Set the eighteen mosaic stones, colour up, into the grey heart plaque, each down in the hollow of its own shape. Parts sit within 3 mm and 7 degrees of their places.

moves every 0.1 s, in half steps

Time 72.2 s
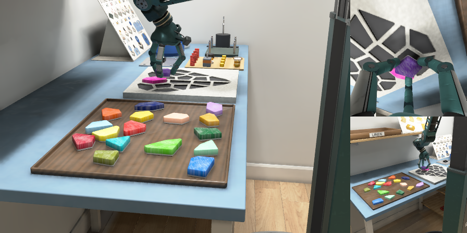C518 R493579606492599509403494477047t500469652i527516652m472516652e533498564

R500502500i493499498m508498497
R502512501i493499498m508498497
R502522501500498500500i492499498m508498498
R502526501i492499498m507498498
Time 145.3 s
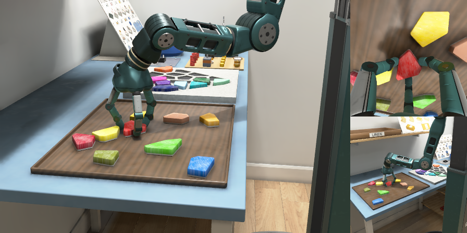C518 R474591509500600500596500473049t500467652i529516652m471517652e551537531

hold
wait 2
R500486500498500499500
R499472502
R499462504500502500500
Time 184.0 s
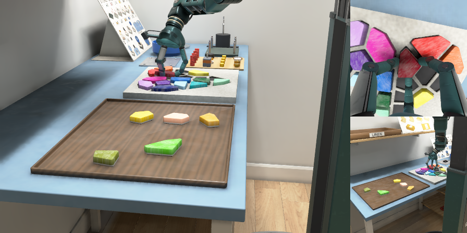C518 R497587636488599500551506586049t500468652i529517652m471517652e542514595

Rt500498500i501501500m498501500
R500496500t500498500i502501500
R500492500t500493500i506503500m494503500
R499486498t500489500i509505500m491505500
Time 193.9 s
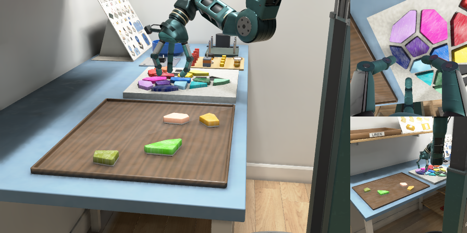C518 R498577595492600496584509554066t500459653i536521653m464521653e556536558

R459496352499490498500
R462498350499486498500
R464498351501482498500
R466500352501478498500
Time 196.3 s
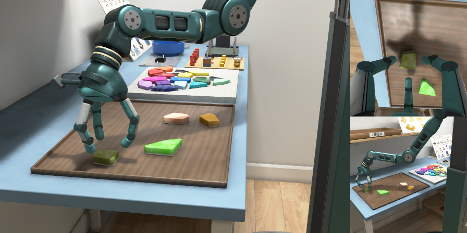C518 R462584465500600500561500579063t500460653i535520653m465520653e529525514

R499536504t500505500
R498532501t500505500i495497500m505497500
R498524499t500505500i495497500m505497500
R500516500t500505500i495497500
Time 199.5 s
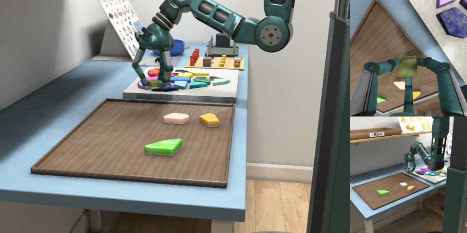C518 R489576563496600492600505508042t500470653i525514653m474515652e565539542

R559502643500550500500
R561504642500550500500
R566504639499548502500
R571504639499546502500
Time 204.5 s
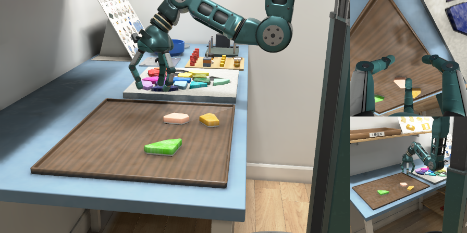C518 R487576551499600495597502522069t500457653i537521653m463522653e565539541

R486502360500454500500
R492504360500456500500
R501504358500456500500
R507504358502456501500
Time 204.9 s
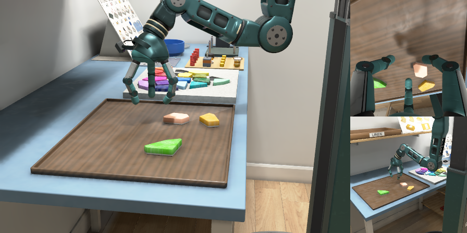C518 R485577521500600497584501553069t500457653i537521653m463522653e562539539

R514506358502458501500
R521508360500460500500
R525514368500462500500
R528520381500466500500
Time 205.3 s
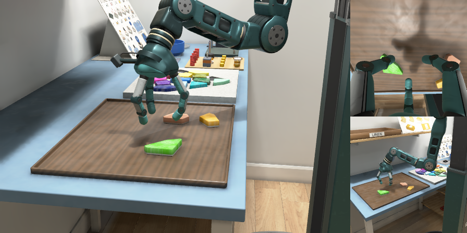C518 R490579491501600500565499576069t500457653i537521653m463522653e557538533

R525518409499476502500
R517514443499484502500
R508508473
R500504492498498499500
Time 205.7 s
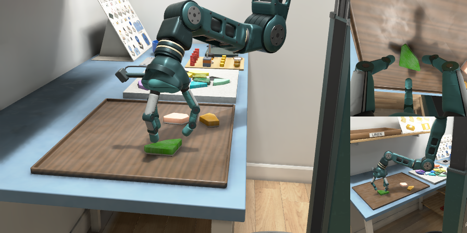C518 R494582477500600501554499584069t500457653i537521653m463522653e556538529

hold
hold
R500498500
hold
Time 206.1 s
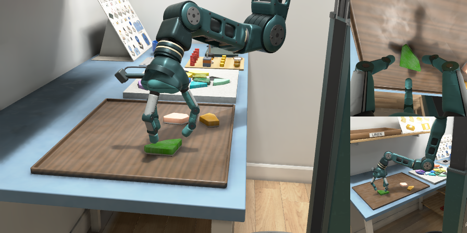C518 R493582477500600501554499584069t500457653i537521653m463522653e555538529

hold
hold
R500514500t500506500i495497500m504497500
R500528500498498499500
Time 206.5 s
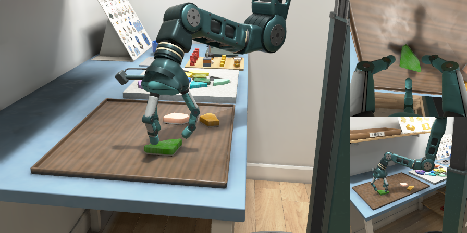C518 R493584477500600501554499584065t500459653i535520653m464521653e556538530

R501534498t500506499
R500532500t500507499i495497500m505497500
R502526501i495497500m505497500
R502516501t500505500i495497500
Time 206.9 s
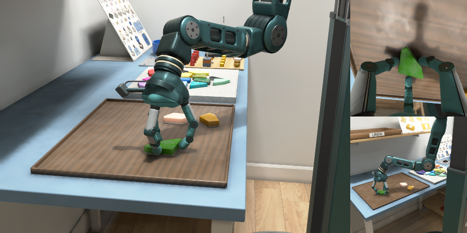C518 R494590477500600500553500585051t500467652i529517653m470518653e556538530

R500508500t500505500i495497500m505497500
Ri499500500m505497500
R500500500t500499500
Rt500501500i497498499m501499500
Rt500505499i492495498m505497498
Rt500507498i491495497m506497497
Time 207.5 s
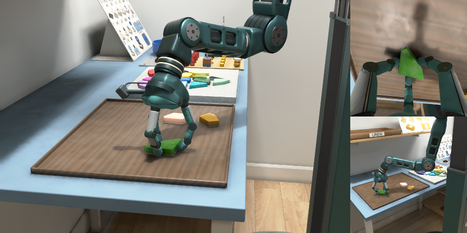C518 R494591477500600500553500585046t500469653i528516653m473515653e556538530

hold
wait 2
R500498500
R500488500
R499474502
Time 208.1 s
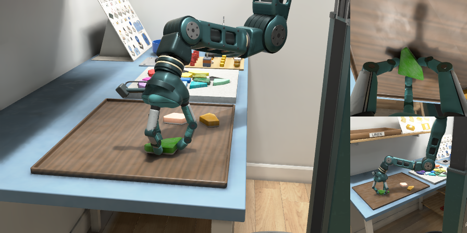C518 R494589477500600500553500585045t500469652i527516653m473515652e556538530

R499464504
R497458511500502500500
R486458538500508500500
R477464568498514499500
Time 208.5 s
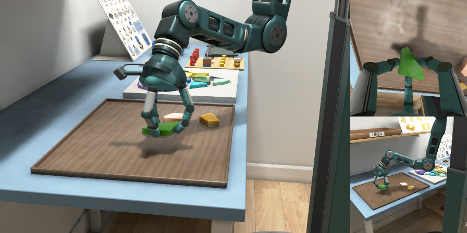C518 R492581483500600499557501582045t500469652i527516653m473515652e556538531

R473474605498522499500
R471480629498528499500
R478488642499532498500
R484492643498534499500
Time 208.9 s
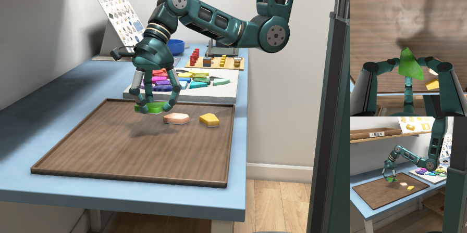C518 R486577510501600497573502568045t500469652i527516653m473515652e560539537

R492496644498536499500
R500496646498536499500
R510496645500538500500
R517498645500540500500
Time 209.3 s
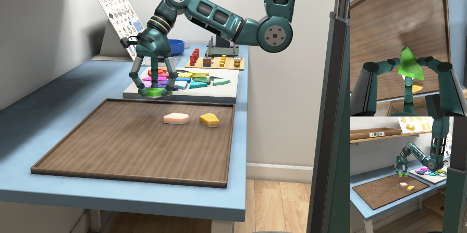C518 R487576542499600494589504545045t500469652i527516653m473515652e565539541

R525498644500540500500
R534498642500540500500
R543500641500540500500
R550502638500538500500i493494498m505497499
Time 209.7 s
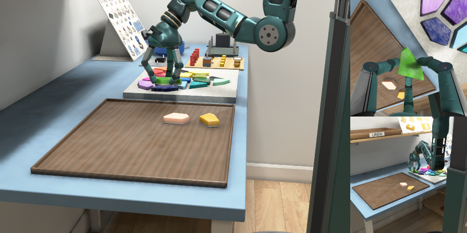C518 R495576572497600492598505517045t500469652i527516653m473515652e566539542

R557502634500538500500i493494498
R565502630500538500500i493494498
R575504625498536499500i493494497
R582504621500534500500i493494497
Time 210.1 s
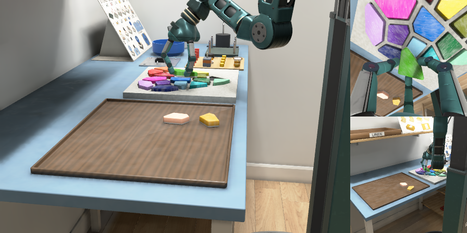C518 R510577599494599491599506490045t500469652i528516653m473515652e564539548

R591504613500534500500i493494497
R597504607500532500500i493494497
R602506598500528500500i493494497
R598506584500524500500i493494497
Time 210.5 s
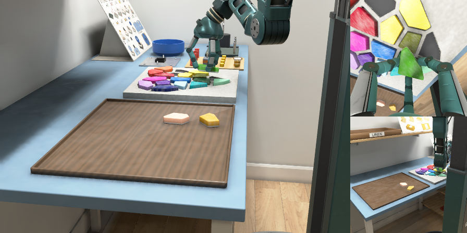C518 R531578621490599492594507468045t500469652i527516653m473515652e566538556

R576504559500518500500i493494497
R550502536500512500500i493494497
R524500516i493494497
Ri493494497
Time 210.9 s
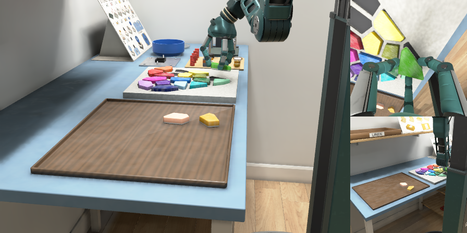C518 R541578628489599492592507461045t500469652i527516653m473515652e568537561

Ri493494497
Ri493494497
R500500500i493494497
Ri493494498
Ri493494498
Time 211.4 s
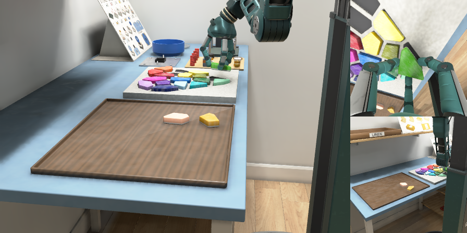C518 R540578628490599493592507461046t500469652i528516653m473515652e568537561

Ri493494498
R500500500i493494497
R500510500i493494497
R500522500i493494497
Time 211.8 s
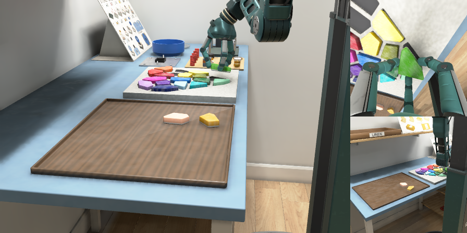C518 R540580628490599493592507461045t500469652i527516653m473515652e568537561

R501528498502498501500i493494497
R501526498i493494497
R500520500i493494497
R500516500i493494498
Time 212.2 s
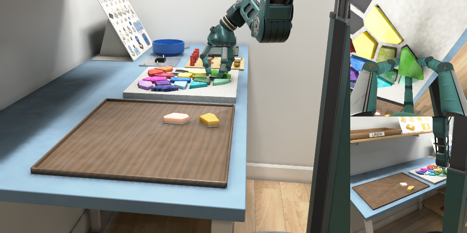C518 R540585628490599493592507462045t500469652i527516652m473515652e568537560

R500510500i493494498
R500506500i494494498
R500502500i493494497
Ri493494497
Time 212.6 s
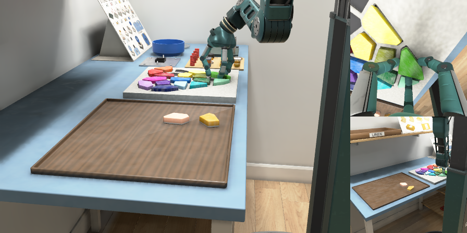C518 R540587628489599493592507462045t500469652i528516653m473515652e568537560

Ri493494497
Ri494494497
R500500500t500504499i495495499m504498499
Rt500501500i498498500m501499500
Rt500499500i501500500m499500500
Rt500499500i501501500m499501500
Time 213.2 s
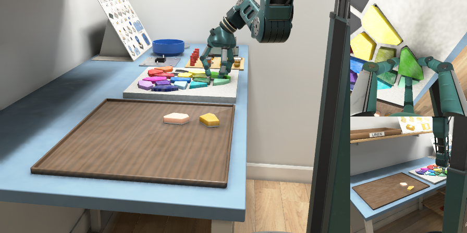C518 R540587628490599494592507462048t500468653i528516653m472516653e568537560

R500500500500498500500t500498500i502501500m498501500
R500498500t500498500i503502500m498501500
R500494500t500494500i506503500m495503500
R497486497t500489500i509505500m491505500
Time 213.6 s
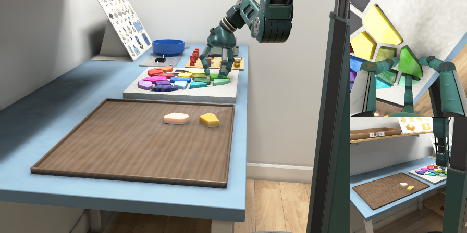C518 R540586628490599493593507463056t500464653i532518653m469518653e568537560

R490480491500496500500
R467474471501486498500
R443468447501474498500
R422470418501462496500
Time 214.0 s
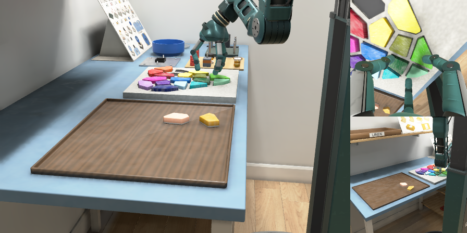C518 R532580620492599493597506476070t500456653i538522653m463522653e567538557

R410476397503454497500
R409484380502448499500
R415490372502444499500
R428496365502442499500
